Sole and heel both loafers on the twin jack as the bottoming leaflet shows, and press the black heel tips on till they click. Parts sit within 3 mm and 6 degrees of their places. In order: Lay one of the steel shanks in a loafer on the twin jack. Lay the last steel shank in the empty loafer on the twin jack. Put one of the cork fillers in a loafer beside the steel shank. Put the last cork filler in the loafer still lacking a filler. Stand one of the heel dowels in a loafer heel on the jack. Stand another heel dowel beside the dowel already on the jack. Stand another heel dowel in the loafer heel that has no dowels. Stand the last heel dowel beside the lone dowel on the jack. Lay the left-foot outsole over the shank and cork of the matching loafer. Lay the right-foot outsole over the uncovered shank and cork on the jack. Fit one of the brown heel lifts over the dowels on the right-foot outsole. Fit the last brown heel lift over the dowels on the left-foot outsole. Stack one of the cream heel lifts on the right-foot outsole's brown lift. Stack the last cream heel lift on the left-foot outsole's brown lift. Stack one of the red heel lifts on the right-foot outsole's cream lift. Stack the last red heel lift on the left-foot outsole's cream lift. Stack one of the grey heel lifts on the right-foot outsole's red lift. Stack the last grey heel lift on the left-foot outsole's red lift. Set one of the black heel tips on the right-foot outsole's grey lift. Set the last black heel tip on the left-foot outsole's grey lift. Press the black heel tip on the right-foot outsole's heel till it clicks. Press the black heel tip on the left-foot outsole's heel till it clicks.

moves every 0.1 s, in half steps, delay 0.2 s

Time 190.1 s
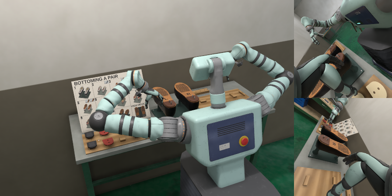C531 R595669590500600500403500525081t512490603i518588604m503589605e679661569 L497688543501600500405501470069t513501604i518420605m503420605e439662476

L482580487
L487568490
L492554493501502502500
L496538495
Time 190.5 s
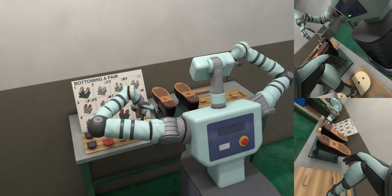C531 R595669590500600500403500525081t512490603i518588604m503589605e679661569 L492706541501600500404501471069t513501604i518420605m503420605e439663470

L500520497
hold
L500498497
hold
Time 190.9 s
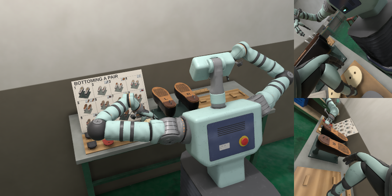C531 R595669590500600500403500525081t512490603i518588604m503589605e679661569 L491714540500600500404500472069t513501604i518420605m503420605e439665470

hold
hold
hold
L502496499
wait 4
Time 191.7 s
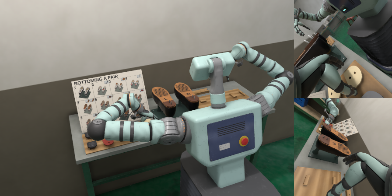C531 R595669590500600500403500525081t512490603i518588604m503589605e679661569 L491714540500600500404500472069t513501604i518420605m503420605e439665470

hold
L500514500500498500500t499499500
L501528502
L500528500500498500500
L499520498
L500510497
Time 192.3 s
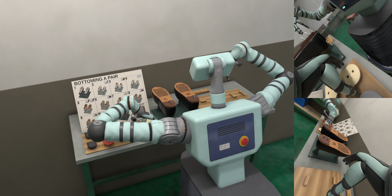C531 R595669590500600500403500525081t512490603i518588604m503589605e679661569 L491719541500600500404500471068t512501604i518420605m503420605e438668470

hold
hold
hold
Lt500494500i500505500m500505500
hold
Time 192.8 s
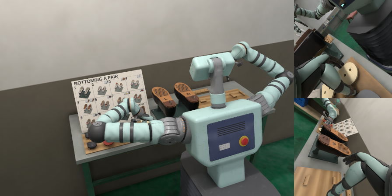C531 R595669590500600500403500525081t512490603i518588604m503589605e679661569 L491721541500600500404500471068t512501604i518420605m503420605e438669470

Lt500494500i500505500m500505500
Lt500494500i500505500m500505500
Lt500495500i500505500m500505500
Lt500499500i500501500m500502500
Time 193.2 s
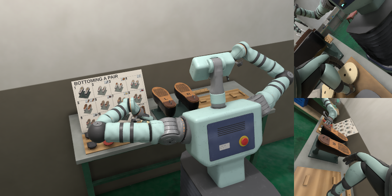C531 R595669590500600500403500525081t512490603i518588604m503589605e679661569 L491721541500600500404500471055t512494604i518427605m503426605e438669470

Lt500494500i500502500
Lt501488500i500506500m500502500
Lt501484499i500509500m500504499
hold
L502482499i500510500m500506499
L503458500
L508430501
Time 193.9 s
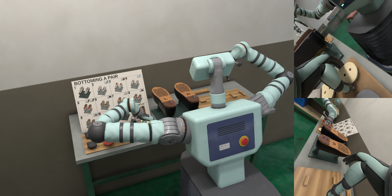C531 R595669590500600500403500525081t512490603i518588604m503589605e679661569 L491719541500600500404500471053t513493604i518427605m503426605e438668470

L515408503
L521396506
L522392508
L528396509499498498500
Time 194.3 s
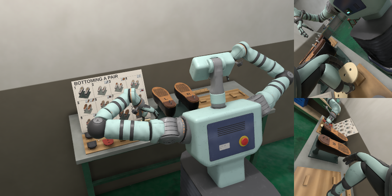C531 R595669590500600500403500525081t512490603i518588604m503589605e679661569 L494701542500600500404500471053t513493604i518427605m503426605e439663473

L538400513
L556416522
L576438531500498500500
L591462537
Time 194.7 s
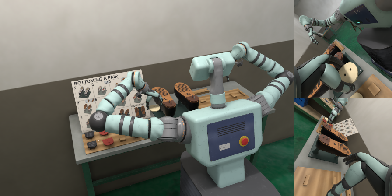C531 R595669590500600500403500525081t512490603i518588604m503589605e679661569 L502681545500600500405500470053t513493604i518427605m503426605e439662486

L598484539502498499500
L601494539
L603498538502498499500
L603498538502496499500
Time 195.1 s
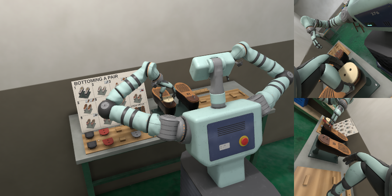C531 R595669590500600500403501525081t512490603i518588604m503589605e679661569 L523676554499600499405499468053t513493604i518427605m503427605e447663511

L601498539
L594498537
L585498532503498497500
L564502522
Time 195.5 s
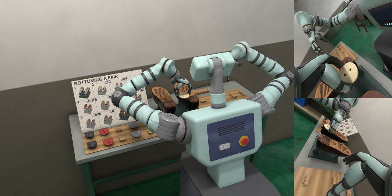C531 R595669590500600500403500525081t512490603i518588604m503589605e679661569 L545676563499600499406498467053t513493604i518427605m503427605e461660531

L537510514
L515512506500498497500
L504506499
L500500497502500499500
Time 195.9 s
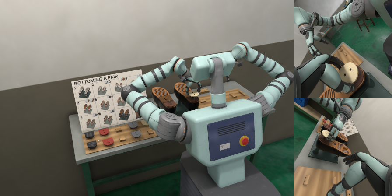C531 R595669590500600500403500525081t512490603i518588604m503589605e679661569 L554678567500600499406499466053t513493604i518427605m503427605e468660537

hold
hold
hold
hold
hold
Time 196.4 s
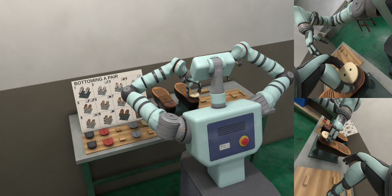C531 R595669590500600500403500525081t512490603i518588604m503589605e679661569 L555678567500600500406500466053t513493604i518427605m503427605e468661537

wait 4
L497504497500498500500
L496510498
L496510498t499486499
L497510497
hold
